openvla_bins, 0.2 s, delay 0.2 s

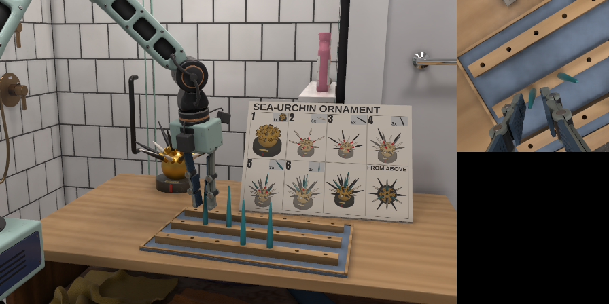R -54 103 1085, 9 93 36, 85 12 -51, 26. Base. Camera 425, 0 -98 -22

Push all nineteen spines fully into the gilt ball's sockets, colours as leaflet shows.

128 135 131 128 128 128 36 128 128 128
